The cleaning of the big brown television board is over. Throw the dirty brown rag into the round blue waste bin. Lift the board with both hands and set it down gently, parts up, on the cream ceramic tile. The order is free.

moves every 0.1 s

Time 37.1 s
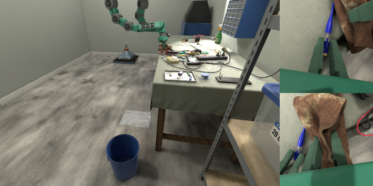C531 R570594648525596484446500416019e467537694 L575596667523579443407500463013e512545784

R500505500
R500505500
R500505500
hold
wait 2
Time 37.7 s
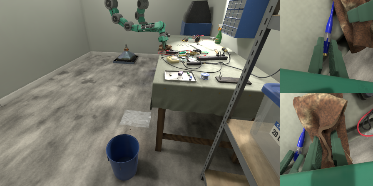C531 R570595648525596484446500416019e467537694 L575596667523579443407500463013e512545784

R500495498
R501485497
R502474494
R503465491
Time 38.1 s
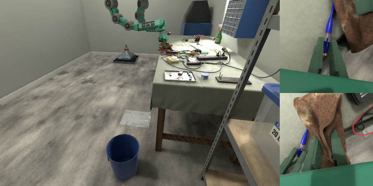C531 R570587646525595484446500416019e468535693 L575596667523579443407500463013e512545784

R503459489
R501458488
R500457487
R500458486
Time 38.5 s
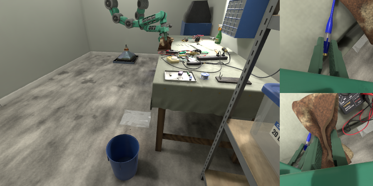C531 R571569641525596484446500416019e471529690 L575596667523579443407500463013e512545784

R500457485
R499457485
R499457485
R499456484
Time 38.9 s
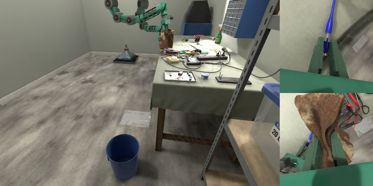C531 R571550634525596484446500416019e474521686 L575596667523579443407500463013e512545784

R499457484
R499460486
R499468489
R499478492
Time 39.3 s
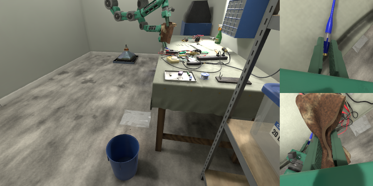C531 R570535628525596484446500416019e477511681 L575596667523579443407500463013e512545784

R499490497
R500496499
hold
hold
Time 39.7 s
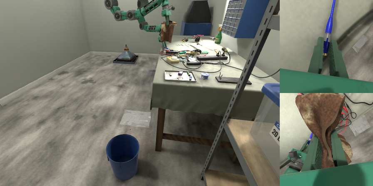C531 R570533628525596484446500416019e478509681 L575596667523579443407500463013e512545784

hold
hold
hold
hold
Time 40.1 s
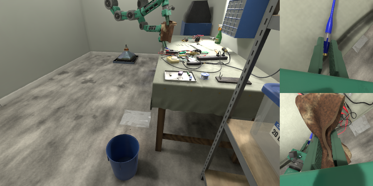C531 R570533628525596484446500416019e478509681 L575596667523579443407500463013e512545784

hold
hold
hold
hold
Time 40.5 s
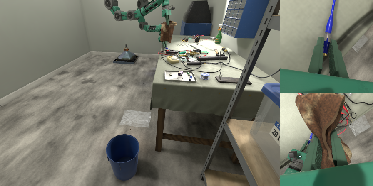C531 R570533628525596484446500416019e478509681 L575596667523579443407500463013e512545784

hold
hold
hold
hold
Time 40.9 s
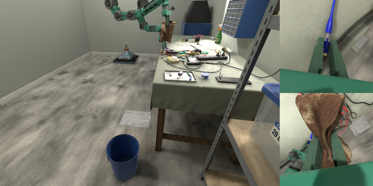C531 R570533628525596484446500416019e478509681 L575596667523579443407500463013e512545784

hold
hold
hold
hold
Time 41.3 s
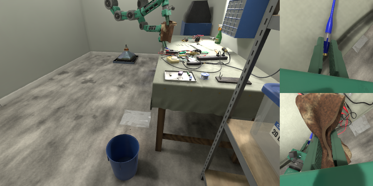C531 R570533628525596484446500416019e478509681 L575596667523579443407500463013e512545784

hold
hold
hold
hold
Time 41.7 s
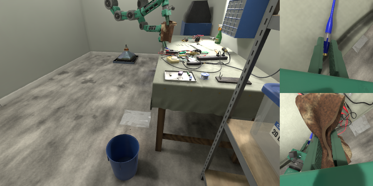C531 R570533628525596484446500416019e478509681 L575596667523579443407500463013e512545784

hold
L500502500500500500517
hold
hold
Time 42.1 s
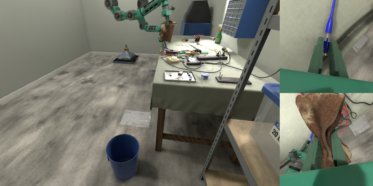C531 R570533628525596484446500416019e478509681 L575596667523579443407500463013e512545784

hold
hold
hold
hold
